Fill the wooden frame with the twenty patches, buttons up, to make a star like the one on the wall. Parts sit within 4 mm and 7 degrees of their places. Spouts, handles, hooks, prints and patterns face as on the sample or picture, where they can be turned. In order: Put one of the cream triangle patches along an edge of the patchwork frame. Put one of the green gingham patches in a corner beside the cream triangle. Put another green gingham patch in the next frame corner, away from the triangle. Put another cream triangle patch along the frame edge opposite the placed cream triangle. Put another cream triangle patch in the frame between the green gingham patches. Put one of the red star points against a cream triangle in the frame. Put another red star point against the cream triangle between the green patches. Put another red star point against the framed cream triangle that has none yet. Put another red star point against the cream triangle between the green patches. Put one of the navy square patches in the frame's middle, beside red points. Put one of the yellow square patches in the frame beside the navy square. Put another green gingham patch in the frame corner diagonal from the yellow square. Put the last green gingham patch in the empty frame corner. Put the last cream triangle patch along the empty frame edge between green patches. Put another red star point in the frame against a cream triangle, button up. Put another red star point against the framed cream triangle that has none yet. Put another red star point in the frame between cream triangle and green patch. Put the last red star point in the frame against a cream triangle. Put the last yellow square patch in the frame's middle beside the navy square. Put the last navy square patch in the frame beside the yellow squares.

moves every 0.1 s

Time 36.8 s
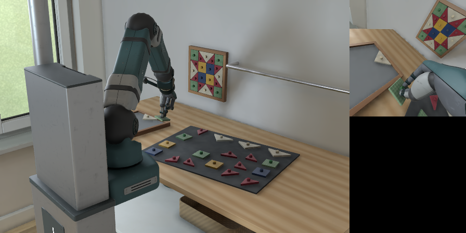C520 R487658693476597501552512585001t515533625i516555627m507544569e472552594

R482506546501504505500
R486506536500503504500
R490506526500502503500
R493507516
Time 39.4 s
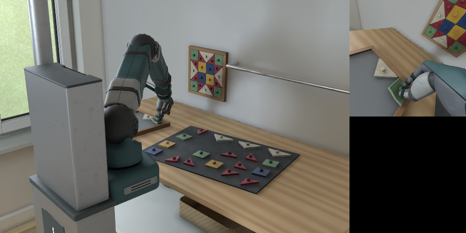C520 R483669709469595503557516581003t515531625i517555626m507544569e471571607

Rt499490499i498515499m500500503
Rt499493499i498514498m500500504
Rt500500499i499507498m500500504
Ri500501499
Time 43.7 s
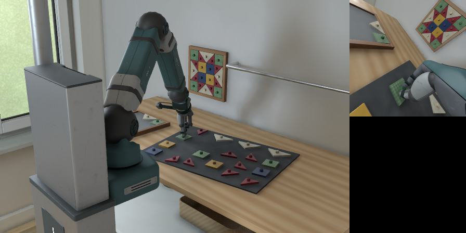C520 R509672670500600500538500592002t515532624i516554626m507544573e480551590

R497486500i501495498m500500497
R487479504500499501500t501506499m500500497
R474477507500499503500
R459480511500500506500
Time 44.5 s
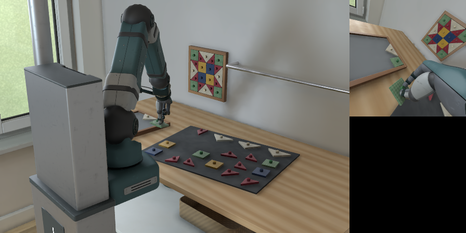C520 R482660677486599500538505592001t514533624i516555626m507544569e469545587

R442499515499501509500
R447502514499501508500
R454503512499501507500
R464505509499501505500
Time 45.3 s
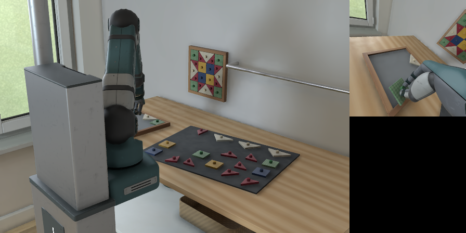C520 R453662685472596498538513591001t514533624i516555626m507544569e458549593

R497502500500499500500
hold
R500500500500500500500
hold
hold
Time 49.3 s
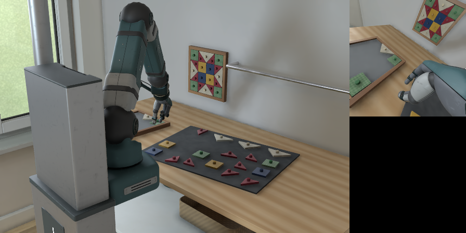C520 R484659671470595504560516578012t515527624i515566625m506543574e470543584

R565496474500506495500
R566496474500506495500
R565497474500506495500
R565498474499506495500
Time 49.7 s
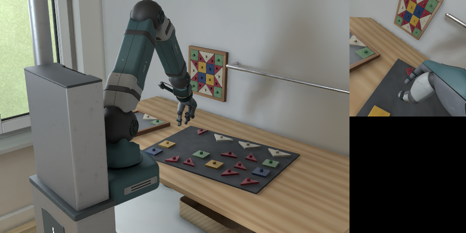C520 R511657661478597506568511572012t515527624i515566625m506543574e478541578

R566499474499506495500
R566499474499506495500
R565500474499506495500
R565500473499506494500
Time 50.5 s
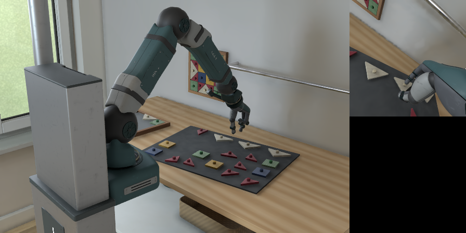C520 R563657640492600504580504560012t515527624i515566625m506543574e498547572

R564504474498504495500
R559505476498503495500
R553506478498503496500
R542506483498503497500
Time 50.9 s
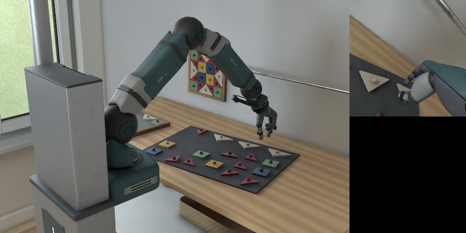C520 R588659631498600501583501556012t515527624i515566625m506543574e509554570

R530506487499502498500
R519506492
R512506494500501499500
R506504497
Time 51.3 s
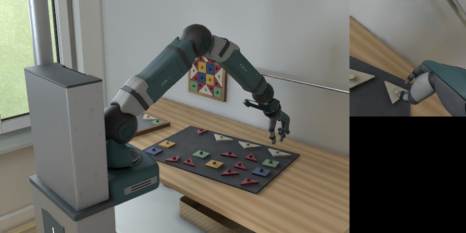C520 R597662627500600500584500554012t515527624i515566625m506543574e514558569

R502502499
hold
hold
hold
R500508500
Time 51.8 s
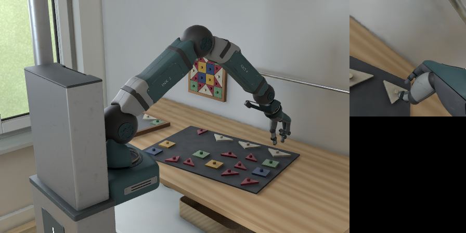C520 R597663627500600500584500554012t515527624i515566625m506543574e514559569

R500516500
R500519500
R500517500t500505500i500496500
R500514500
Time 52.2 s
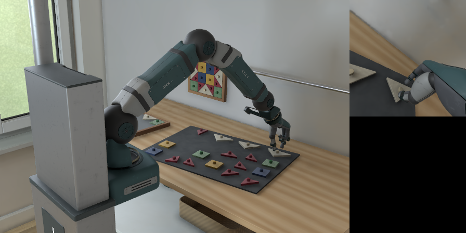C520 R597669627500600500584500554011t515528624i515566625m506543574e516562571

R500510500i500496500
R500505500t500504500i500496500
Rt499504500i500496500
Rt499504500i500495500
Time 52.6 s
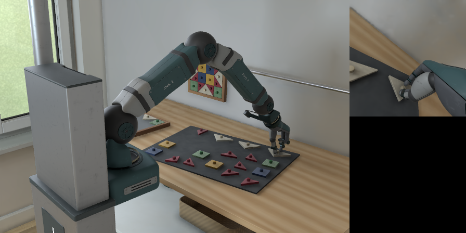C520 R597672627500600500584500554003t515534624i516560625m506543574e517564571

Rt499500500i501495500
Rt500499500i501495500
Rt500504499i500497499
Rt501506498m500500497
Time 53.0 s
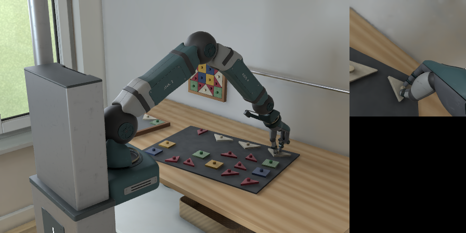C520 R597672627500600500584500554001t515534625i516557626m506543574e517564571

Rt501508499i500497499
R500500500t501506499m500500497
R500494500m500500497
R500487498499499500500
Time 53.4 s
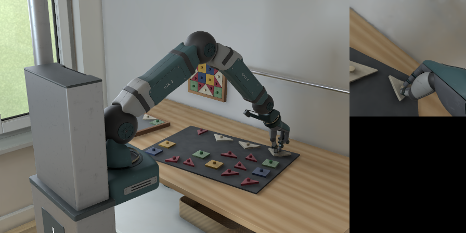C520 R597671627500600500584500554000t515537624i516556626m506544571e517563571

R502479493495496500500t500504499i501496499m500500498
R503477487490491501500
R504481482485484502500
R504487479481479502500
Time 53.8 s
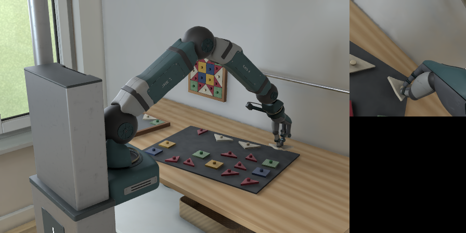C520 R598663621500599487577508564000t515537624i516556626m506544569e515559569

R504491478481476503500
R504494478481474505500
R504496477482473506500
R503498476483473506500
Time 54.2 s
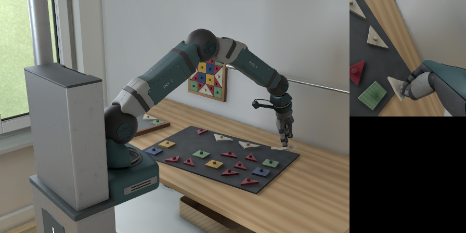C520 R600660611504592461548532581000t515537624i516556626m506544569e518562568

R503499476485473507500
R503500476486472508500
R503502476487472509500
R503503475489472510500
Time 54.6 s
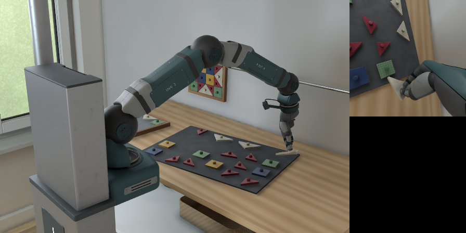C520 R601659601513584447510552585000t515537624i516556626m506544569e522566567

R503504475490472510500
R503505474492472511500
R503506475494475511500
R502508477496478510500
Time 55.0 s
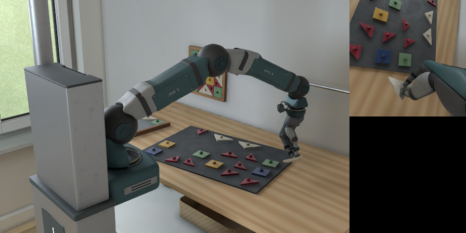C520 R603661590522580444470560574000t515537624i516556626m506544569e527573565

R502511481497483508500
R502512486498489506500
R501514492499495503500
R500514497
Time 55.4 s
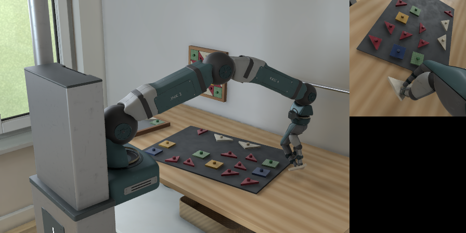C520 R603666584525580446452559565000t515537624i516556626m506544569e530578563

R500512500500500500500
R500509500
R500505500
hold
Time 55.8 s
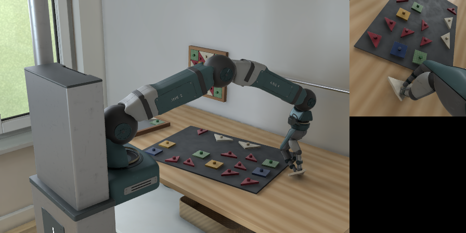C520 R603670584525580446452559565000t515537624i516556626m506544569e531580564

hold
Rt501503499i500497499
Rt500501500i500499500
Rt500499500i500501500
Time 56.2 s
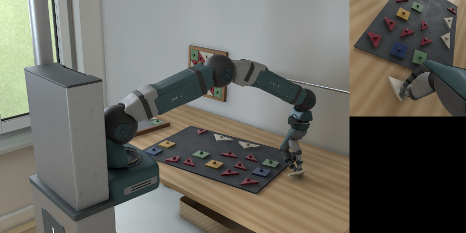C520 R603670584525580446452559565000t515537624i516556626m506544569e531579564

Rt500497500i500503500
Rt500495500i500505500
Rt500490500i499511500m500500502
Rt500493500i499508500m500499503
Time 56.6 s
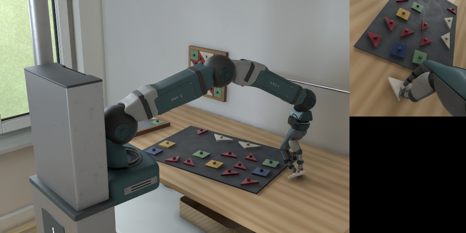C520 R603670584525580446452559565006t515531625i516562626m506544569e531579564

Rm500499503
Rm500500502
Rm500500502
hold
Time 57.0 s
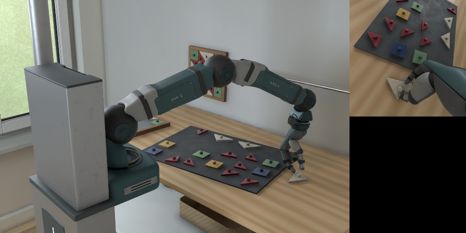C520 R603670584525580446452559565012t515527624i516566626m506543573e531579564

Rm500501502
Rm500501501
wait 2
R500493500
R500486500500502500500
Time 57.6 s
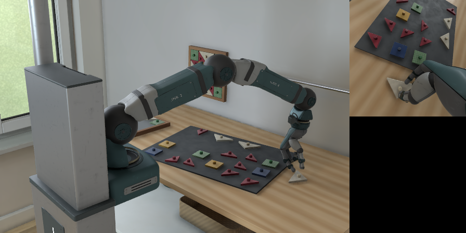C520 R603668584525580446452559565013t515527624i516567626m506544574e530579563

R501486500501510496500
R502492499502519492500
R502496499504528489500
R503498499506533488500
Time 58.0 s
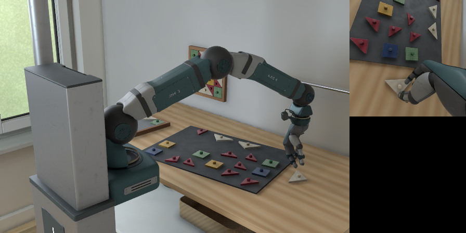C520 R604665584517580443481560578013t515527624i516567626m506544574e528573562

R503498498508536487500
R503498497509536488500
R502498497511536488500
R502498497512536489500
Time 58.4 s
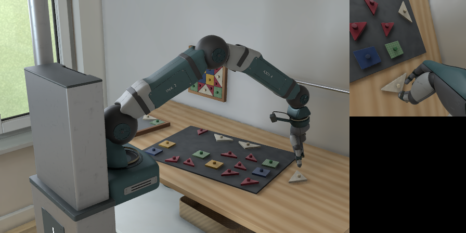C520 R604665583503586449534547581013t515527624i516567626m506544574e524564558

R502498496514535489500
R502498496516535490500
R501498496517534490500
R501498495518533491500
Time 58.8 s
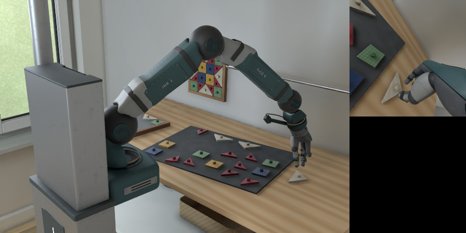C520 R605664582495596471576523562013t515527624i516567626m506544574e520557554

R500498495518530492500
R500499495517526493500
R500500496514519495500
R500500497510514496500
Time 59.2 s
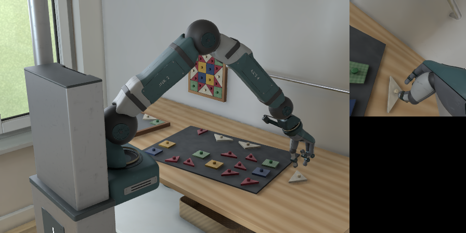C520 R605664581498600494593504535013t515527624i516567626m506544574e517552551

R500500498507509497500
R500500498505506498500
hold
hold
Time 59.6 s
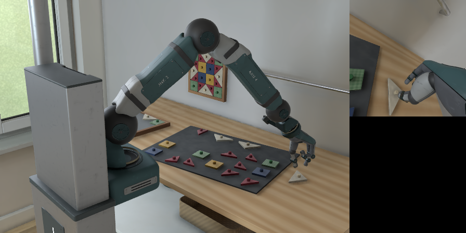C520 R605664580500600500596500528013t515527624i516567626m506544574e516552550

hold
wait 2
R499509499
R499517499
R500520499
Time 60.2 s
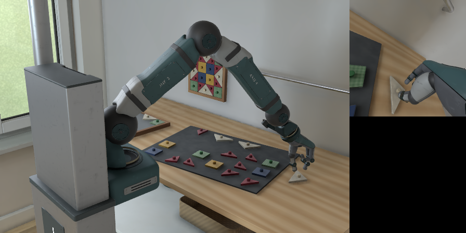C520 R605668580500600500596500528013t515527624i516567626m506544574e518553551

R500518499t500505500i500494500
R499514499
R500509500t500505500i500494500
R500505500t500505500i501494500
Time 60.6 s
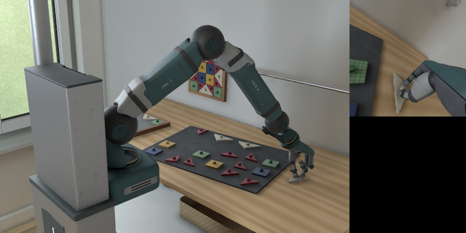C520 R605673580500600500596500528004t515532625i516560626m506544574e520556552

Rt500505500i501494500
Rt500502500i501493500
Rt500499499i501492499
Rt500504499i501495498
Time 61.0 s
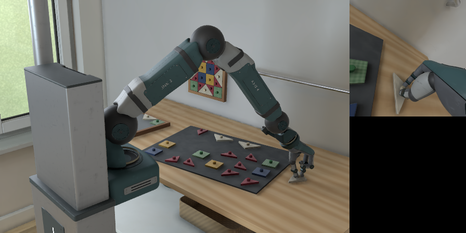C520 R605673580501600500596499528002t515533625i516555627m506544574e520556552

Rt500507499i500496498m500500497
Rt500507499i500497498
Rm500500497
R500500500m500500497
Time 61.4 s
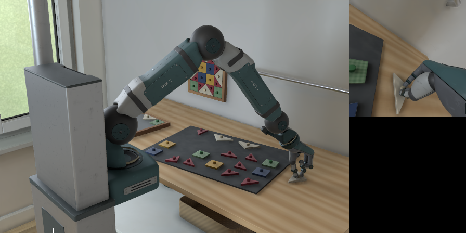C520 R605673580501600500596500528001t515534625i516556626m506544571e520556552

R500494500
R498486501
R486479510500498500500t501504499i501496499m500500499
R471476520500495500500
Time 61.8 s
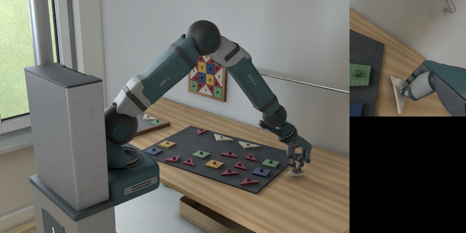C520 R601667583500600500595500530000t515536624i516555625m506544569e517553551

R456479531500492500500
R447484537501491501500
R443489540501490501500
R441492542501488501500
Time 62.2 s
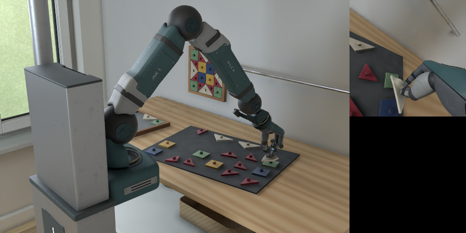C520 R580661597500600501590499543000t515536625i517555625m506544569e505543555

R441494543500487501500
R441495544501487501500
R440495544501487501500
R440496543501486501500
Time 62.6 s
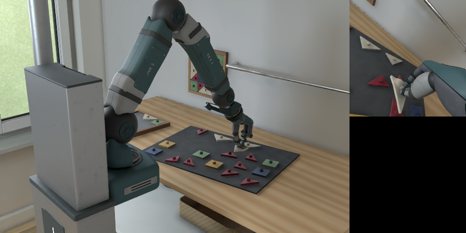C520 R556659614499600502581499559000t515536625i517555625m506544569e493538559

R439497544501485501500
R439498544501485502500
R439498545501485502500
R439498544501485501500
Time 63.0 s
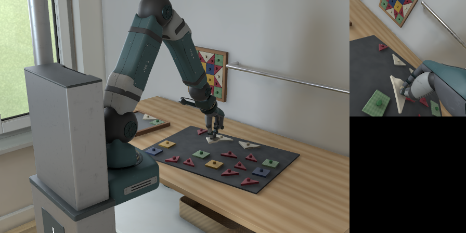C520 R532658631498600502566500575000t515536625i517555625m506544569e484536564

R438499544501484501500
R437499544500484501500
R438500544500485502500
R438501544501485502500
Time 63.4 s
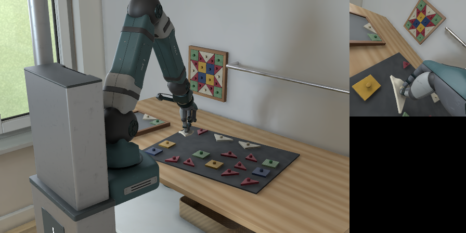C520 R508657648496600502548500587000t515536625i517555625m506544569e476536570

R438501544501486501500
R437501544501486501500
R437501543500486501500
R437501543500487501500
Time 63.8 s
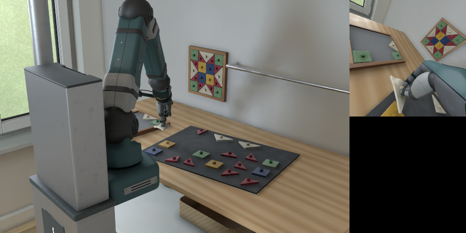C520 R484658666495600501530501596000t515536625i517555625m506544569e469539578

R437503543500488502500
R437504543501488501500
R437504543501488501500t501505498i500497499
R439505541501489501500
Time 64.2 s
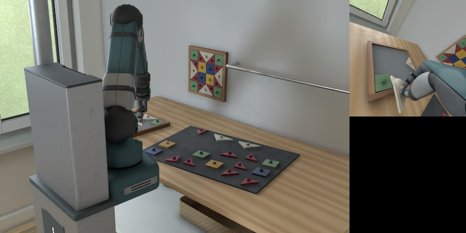C520 R460659683494600500513501599000t516537624i516555625m506544569e461545588

R442506539501491501500
R448507535501492501500
R459508528500494501500
R471508519500496501500
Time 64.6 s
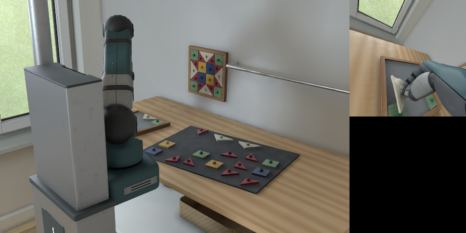C520 R441662696493600499503501600000t516537624i516555625m506544569e453554597

R482507512
R488506507501498500500
R494504504501499500500
R498502501
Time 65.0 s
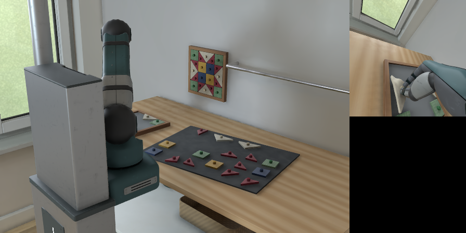C520 R437664699493600499501501600000t516537624i516555625m506544569e451558600

hold
hold
hold
R501505501499504503500
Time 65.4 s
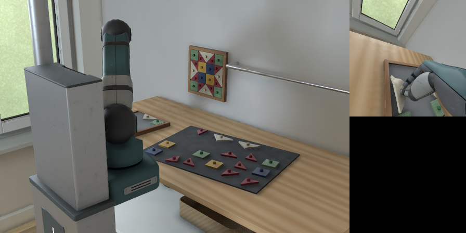C520 R437665699492600500501501600000t516537624i516555625m506544569e451558600

R501510501499507505500
R501511501499505504500
R501509500
R499506499
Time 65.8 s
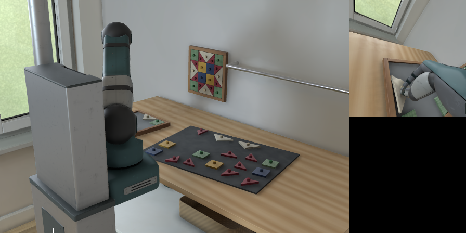C520 R437669699488599499507502600000t516537624i516555625m506544569e451560602

R498504498
R498502499
R500502499t501503499i501497499
Rt500501500i500499500
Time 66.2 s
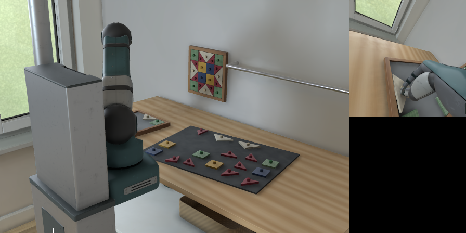C520 R437670698488599499507502600000t516537624i516555626m506544569e451561602

Rt500499500i500501500
Rt500497500i499503500
Rt500495500i499505500
Rt500491500i499511499m500500502
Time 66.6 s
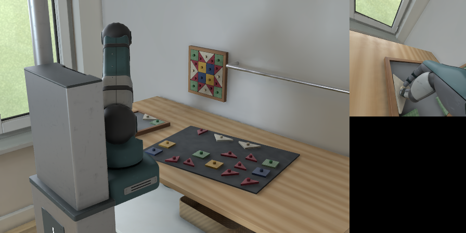C520 R437670698488599499507502600004t515533624i516559626m506544569e451561602

Rt500494501i499509500
Rt500496500m500500502
R500500500t500499500i500501500m500500502
Rm500500502
Rm500500502
Rm500500502
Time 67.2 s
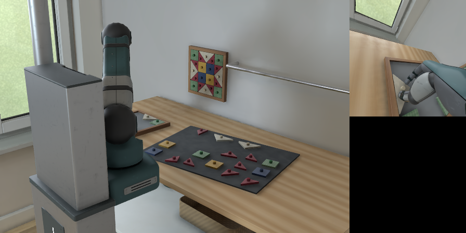C520 R437670698488599499507502600012t515527624i515566625m506544573e451561602

hold
R500498500
R500492500m500500501
R504484499500501500500
R519480494500503500500
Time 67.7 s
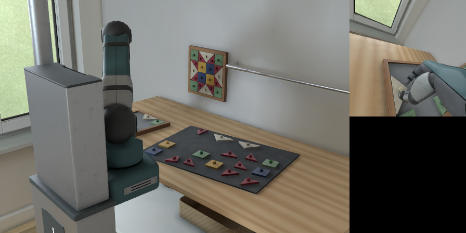C520 R438666698488599499508502600012t515527624i515566625m506544574e451559601

R536479489500505499500
R552482484500507499500
R561486481500508498500
R566491480500509498500
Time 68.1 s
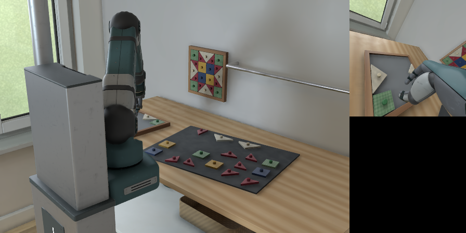C520 R459659691490599501518501598012t515527624i515566625m506544574e459551595

R568493480499509497500
R569495480499509497500
R569496480499509497500
R569498480500510497500
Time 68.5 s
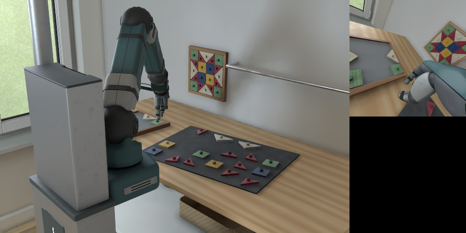C520 R487657683493600501531501595012t515527624i515566625m506544574e469547589

R570499480500510497500
R570500479499510497500
R570501479499510497500
R569502480499510498500
